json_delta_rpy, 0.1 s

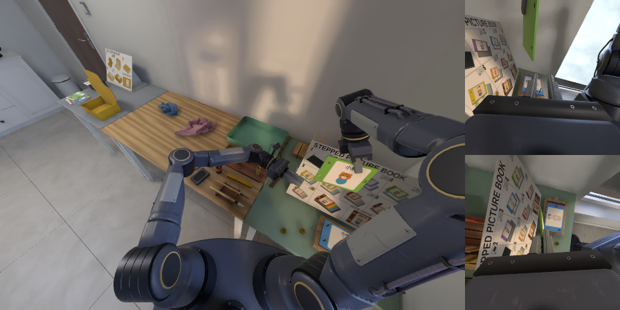R 377 -391 1091, -31 -42 -85, -94 26 21, 3. L 383 -238 976, -60 -80 -3, -78 57 26, 20. Base. Head 4 50. Camera 50 4 1518, 64 5 -77, 7 -100 0

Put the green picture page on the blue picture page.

{"right": {"position": {"x": -16.5, "y": 9.2, "z": -18.1}, "rotation": {"roll": -0.1, "pitch": 0.6, "yaw": -4.9}, "grip": 0.00}, "left": {"position": {"x": 0.2, "y": 0.4, "z": 0.1}}}
